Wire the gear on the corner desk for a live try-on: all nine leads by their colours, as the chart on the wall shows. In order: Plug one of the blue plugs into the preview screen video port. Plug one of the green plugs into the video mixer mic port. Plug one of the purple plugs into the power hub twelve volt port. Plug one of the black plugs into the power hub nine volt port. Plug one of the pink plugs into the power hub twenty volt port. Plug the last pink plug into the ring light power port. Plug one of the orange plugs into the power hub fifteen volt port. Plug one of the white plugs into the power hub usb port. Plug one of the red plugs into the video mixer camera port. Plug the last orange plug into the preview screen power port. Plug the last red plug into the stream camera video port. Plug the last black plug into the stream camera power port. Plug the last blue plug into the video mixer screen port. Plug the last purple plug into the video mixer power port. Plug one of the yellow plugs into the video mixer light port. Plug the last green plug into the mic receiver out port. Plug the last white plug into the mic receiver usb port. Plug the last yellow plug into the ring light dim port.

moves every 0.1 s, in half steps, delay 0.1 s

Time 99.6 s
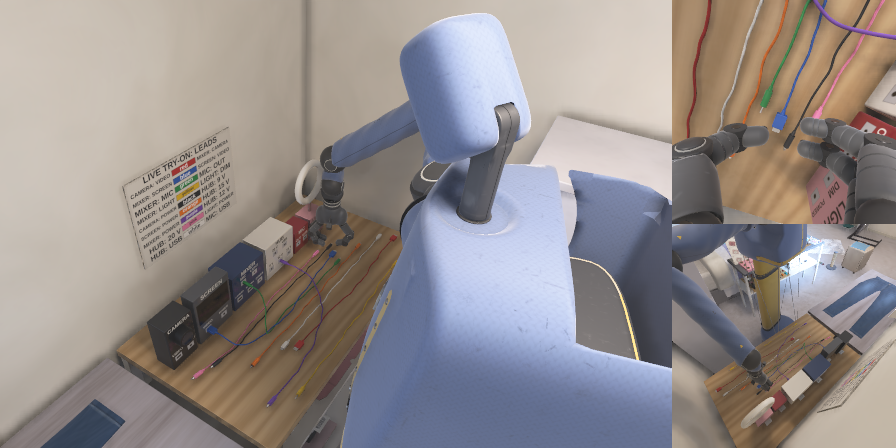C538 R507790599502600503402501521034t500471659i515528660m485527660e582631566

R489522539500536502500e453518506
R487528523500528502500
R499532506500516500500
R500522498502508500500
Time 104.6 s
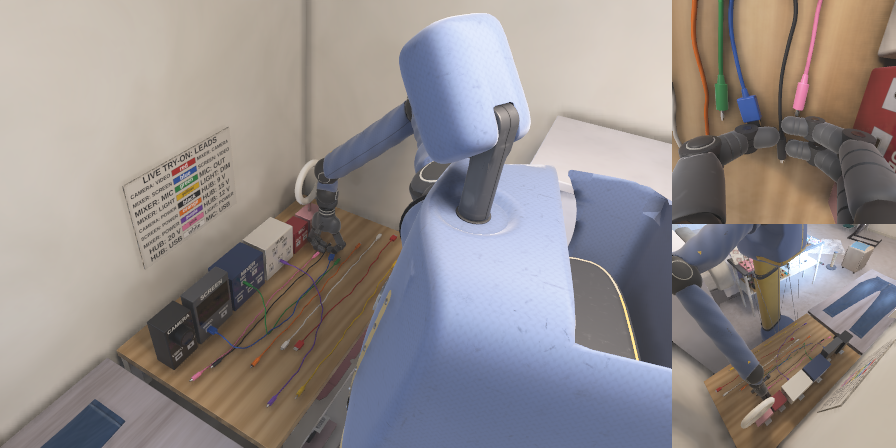C538 R503806606501600501412500547004t500483658i515506659m485513660e568639567

Rt500504499i500500499m500498499
Rt500505499i500499499m500497499
hold
R502496496
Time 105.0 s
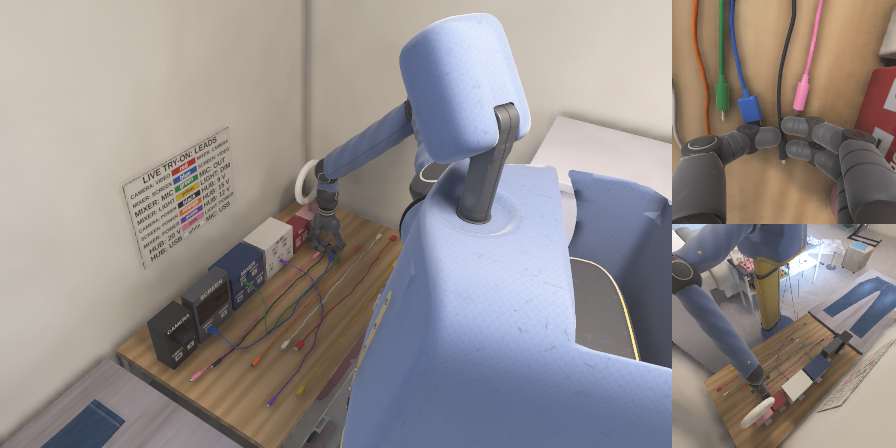C538 R503806606501600501412500547002t500485658i515506659m485513659e568640567

R502490496
R502484498
R502478498t500502499
R502474498i500499500
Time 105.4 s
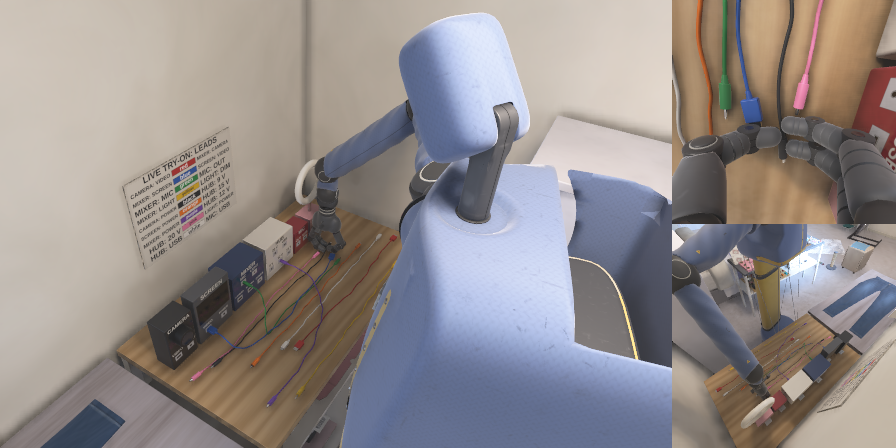C538 R503805606501600501412501547002t500485658i515506659m485513660e569639567

R501474496
R501478496t500501499
Rm500497499
hold
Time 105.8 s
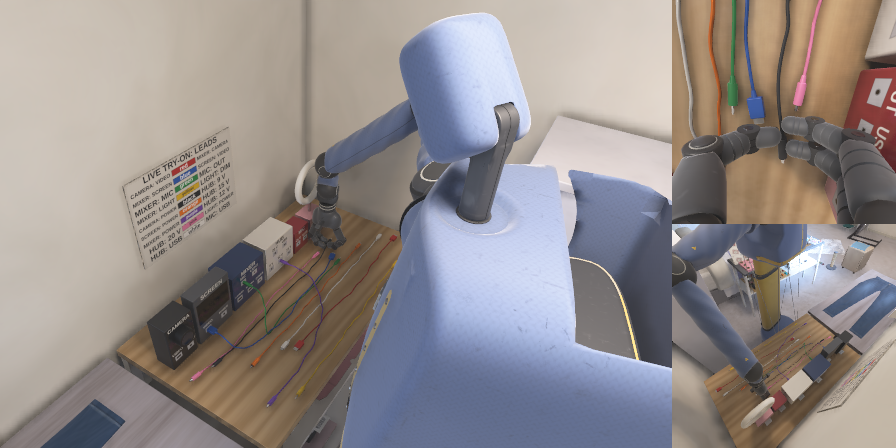C538 R503801606501600502412501547002t500485658i515506660m485513660e571637567

hold
R501478496500498500500t500505498i500497498m500496498
R499458494500492500500t500508496i500494497m500493497
R498438488500480500500t500511494i500491495m500491495
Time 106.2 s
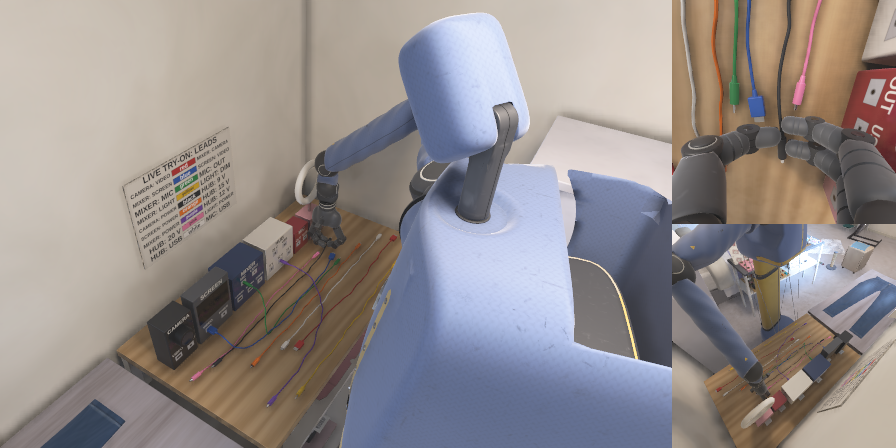C538 R503798606501600502411501546002t500485658i515506660m485513660e572636567

R497430479500470498500m500490495
R495424475502464498500t500511494i500491495m500489495
R488428468502462498500t500513492i500490494m500487494
R483440457500462498500t500516490i500488492m500486492
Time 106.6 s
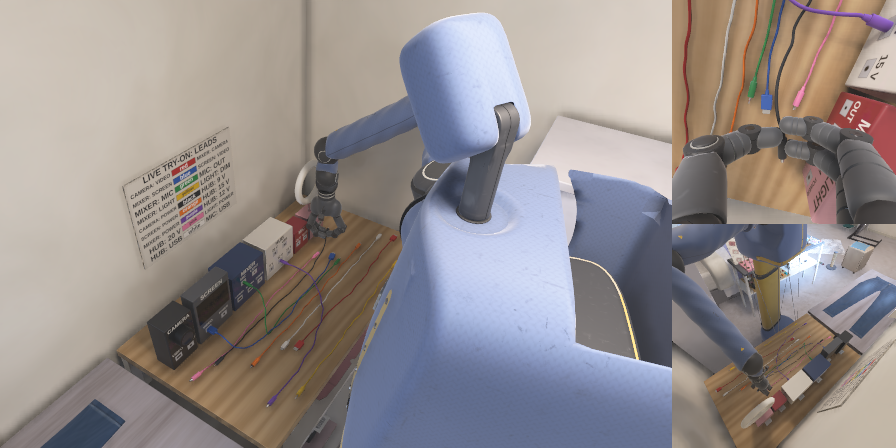C538 R502784602501600503403501525000t500487658i515504659m485512660e580631567

R473452446500462498500t500518488i500486491m500484491
R468466437500462498500t500520487i500484490m500482490
R464476435500462498500t500522484i500483488m500480488
R464486433500462498500t500521485i500484489m500481489
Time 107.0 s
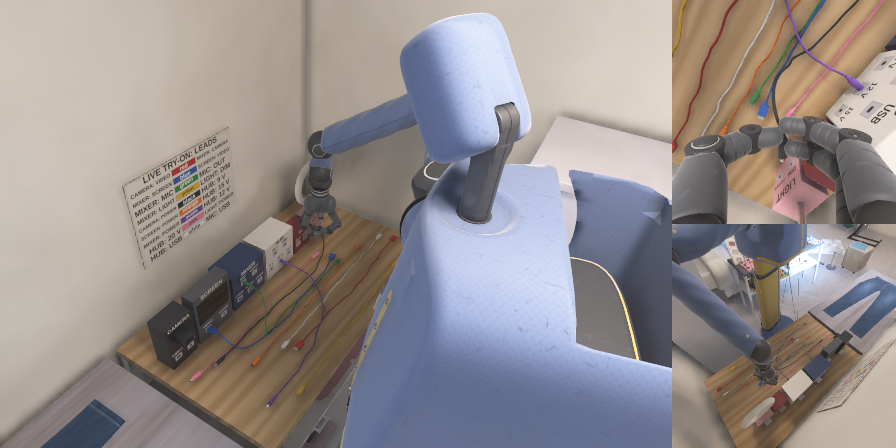C538 R496775590501600504400501497000t500487658i515503659m485511660e583628566

R462490433502462498500t500519487i500485490m500483490
R462496433502462500500t500516490i500488492m500485492
R461500430500462500500t500513492i500490494m500488494e465506506
R463508431500462500500t500512493i500491495m500489495e457506506
